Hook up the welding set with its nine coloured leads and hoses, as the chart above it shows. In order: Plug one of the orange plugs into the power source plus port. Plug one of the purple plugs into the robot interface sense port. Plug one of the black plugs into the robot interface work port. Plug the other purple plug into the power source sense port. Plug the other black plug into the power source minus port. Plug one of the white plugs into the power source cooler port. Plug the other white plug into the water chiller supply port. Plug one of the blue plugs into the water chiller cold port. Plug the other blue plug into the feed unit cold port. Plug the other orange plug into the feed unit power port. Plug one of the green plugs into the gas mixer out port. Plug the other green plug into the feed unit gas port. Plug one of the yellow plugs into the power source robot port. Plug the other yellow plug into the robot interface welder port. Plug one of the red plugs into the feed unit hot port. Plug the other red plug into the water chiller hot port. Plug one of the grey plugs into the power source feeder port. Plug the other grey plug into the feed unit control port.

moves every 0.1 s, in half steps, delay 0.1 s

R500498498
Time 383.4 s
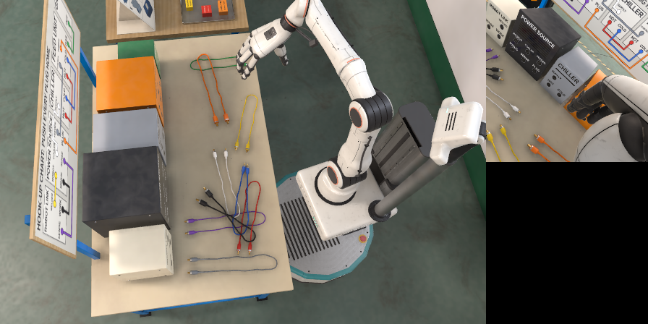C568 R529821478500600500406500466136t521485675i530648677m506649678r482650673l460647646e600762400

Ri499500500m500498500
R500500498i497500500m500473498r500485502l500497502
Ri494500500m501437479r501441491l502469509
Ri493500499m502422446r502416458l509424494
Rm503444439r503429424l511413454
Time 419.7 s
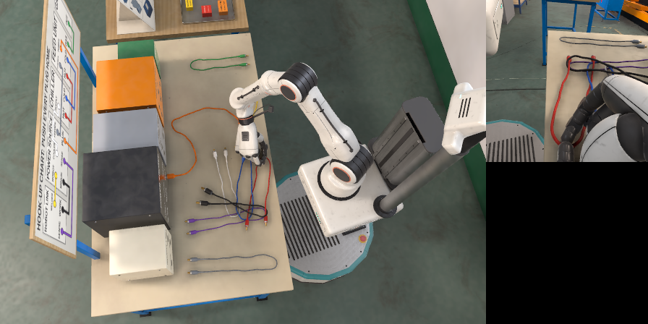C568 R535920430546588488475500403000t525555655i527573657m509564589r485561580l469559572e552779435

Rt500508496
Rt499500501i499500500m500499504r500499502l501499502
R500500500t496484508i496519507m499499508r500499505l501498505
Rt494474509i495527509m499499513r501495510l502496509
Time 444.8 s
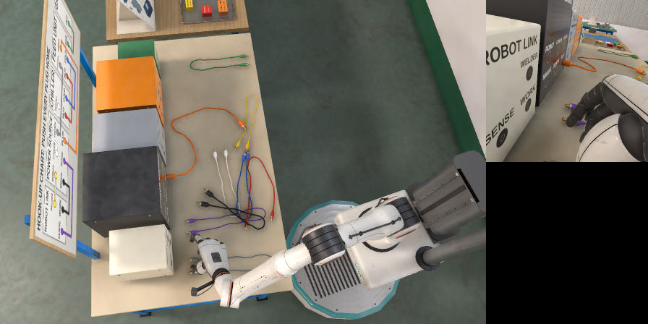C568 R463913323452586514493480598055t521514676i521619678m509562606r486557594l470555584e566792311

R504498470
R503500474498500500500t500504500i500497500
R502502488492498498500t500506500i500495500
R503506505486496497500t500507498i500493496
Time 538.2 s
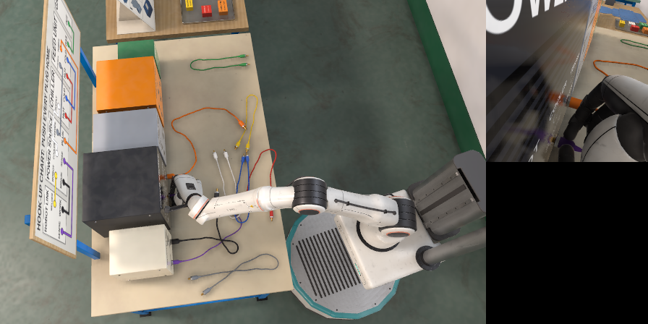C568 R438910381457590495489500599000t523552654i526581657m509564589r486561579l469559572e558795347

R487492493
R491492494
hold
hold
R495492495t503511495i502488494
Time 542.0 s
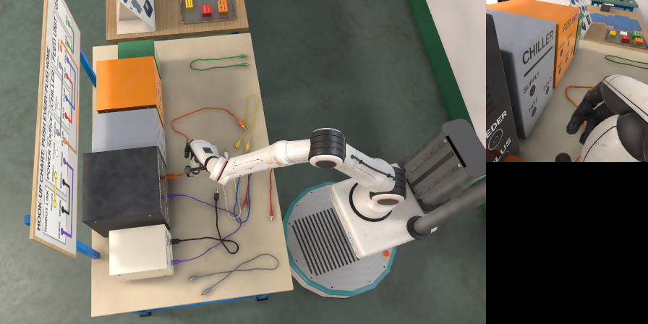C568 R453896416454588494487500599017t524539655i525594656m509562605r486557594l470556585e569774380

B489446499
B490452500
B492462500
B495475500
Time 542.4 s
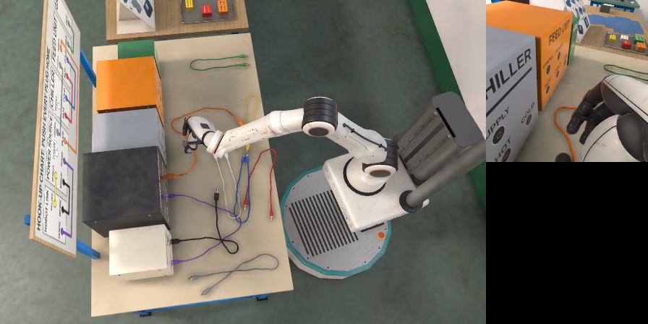C568 R449896441454588493487500599017t524539655i525594656m509562605r486557594l470556585e566774404

B497487500
hold
hold
hold
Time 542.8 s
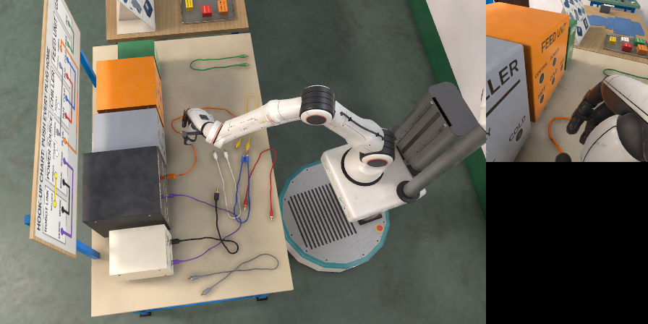C568 R449896448454588493486500599017t524539655i525594656m509562605r486557594l470556585e565774411

hold
R515498497500488500500
R528496491500476500500
R534496493500468502500
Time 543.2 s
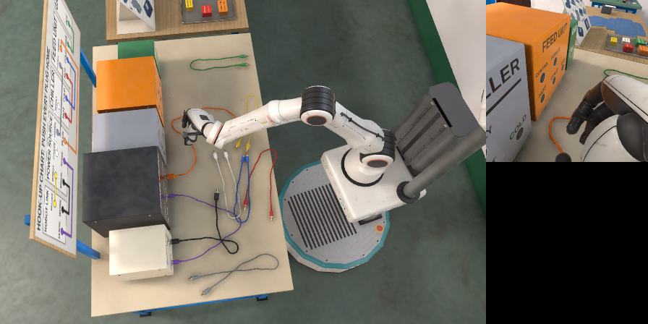C568 R449896447454588493485500599017t524539655i525594656m509562605r486557594l470556585e566773411

R534496493498464502500
R535498491498466500500
R531498490498470500500
R526500491498474500500
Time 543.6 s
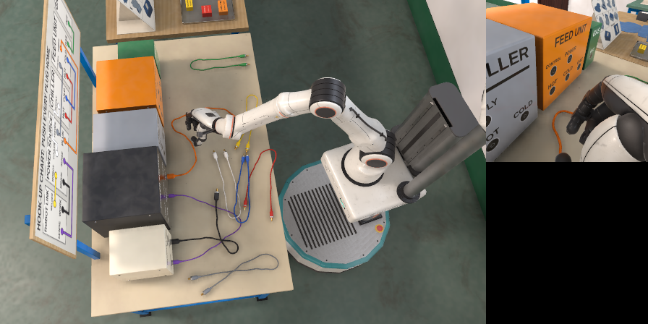C568 R457896444457588481459500591017t524539655i525594656m509562605r486557594l470556585e572767415

R522498492498478502500
R520496494498482502500
R518498493498484502500
R516496493498484502500
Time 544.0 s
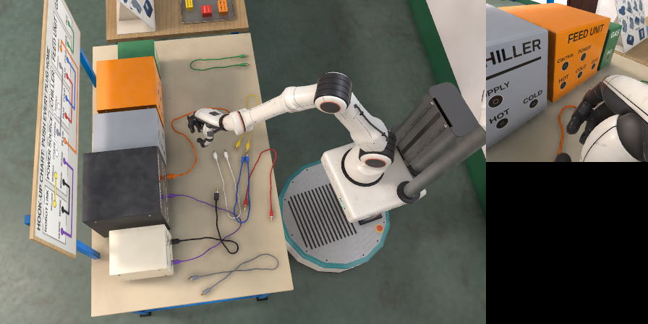C568 R462896442461588474444500583017t524539655i525594656m509562605r486557594l470556585e576765418

R516498493498484500500
R516496493500484500500
R516498491500484500500
R516498491498484500500
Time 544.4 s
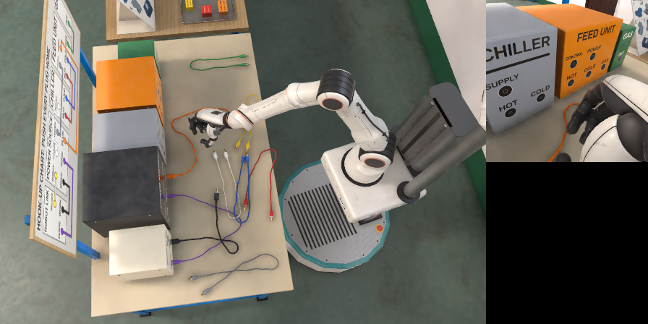C568 R464896441464588470436501577017t524539655i525594656m509562605r486557594l470556585e578764419

R516498491498482500500
R518498489498480500500
R523498488498478500500
R525500487498474500500
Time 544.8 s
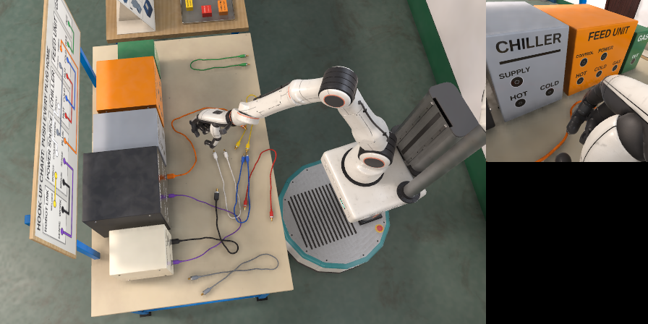C568 R468896439469588465427501569017t524539655i525594656m509562605r486557594l470556585e579763421

R527500485498470500500
R533500480498462500500
R539500477498454500500
R544502474498448500500
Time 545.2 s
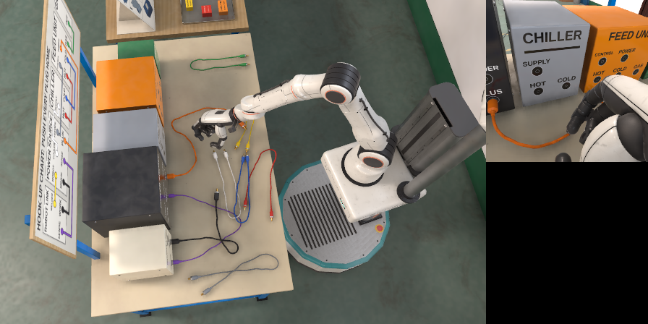C568 R474896436478588459413501549017t524539655i525594656m509562605r486557594l470556585e581763424

R547502471498444500500
R543500470498442498500
R543500468498438498500
R541502469498438498500
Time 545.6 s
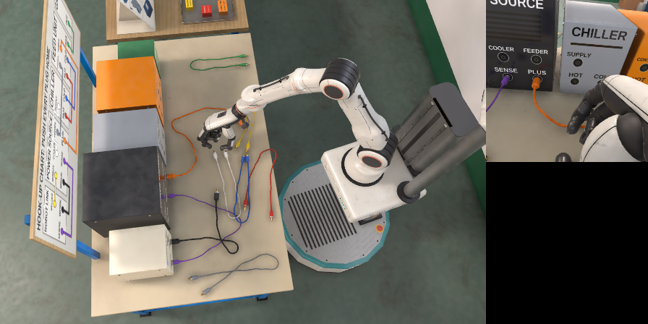C568 R484897429496589454401502511017t524539655i525594656m509562605r486557594l470556585e581764429

R535500468496440499500
R531500465496440499500
R529500465498440500500
R528500463498440498500
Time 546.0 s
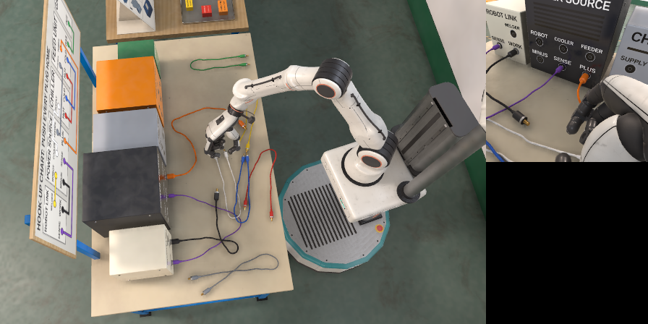C568 R492897423515588456404503472017t524539655i525594656m509562605r486557594l470556585e576769432

R526500462498440498500
R522502462498440500500
R520502461498442500500
R518500461498442500500
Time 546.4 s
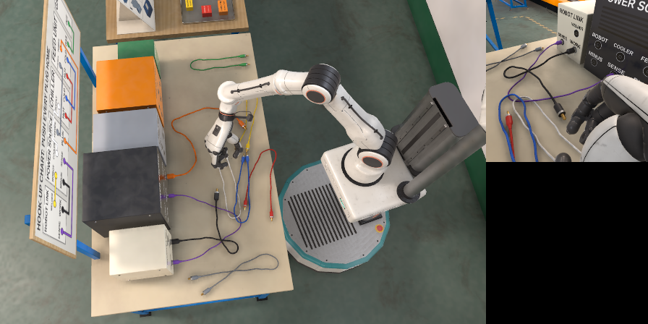C568 R499898415536588470430504429017t524539655i525594656m509562605r486557594l470556585e568775431

R516500458498440500500
R514502458500440500500
R512502460500440500500
R510502459498440498500
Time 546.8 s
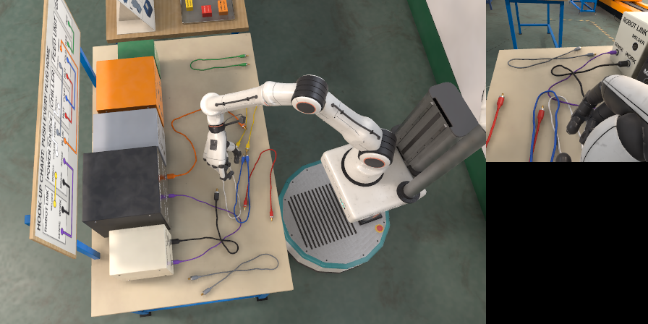C568 R503899408545588488467505406017t524539655i525594656m509562605r486557594l470556585e561782425

R508504461498442498500
R506504460500442500500
R502502462500442500500
R500504461500442498500
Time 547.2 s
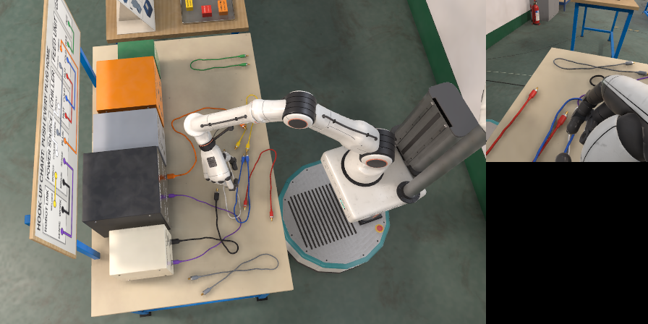C568 R504900400546588510511505401017t524539655i525594656m509562605r486557594l470556585e553790415

R498506461500442498500
R495506462500442500500
R493504464502442500500
R491506464502442500500
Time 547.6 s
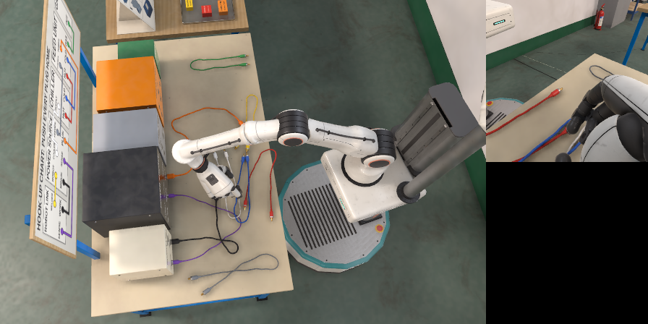C568 R502901393537588529553505415017t524539655i525594656m509562605r486557594l470556585e549798403

R489506465500442500500
R484508466500442500500
R480508467502442500500
R484506476502458500500
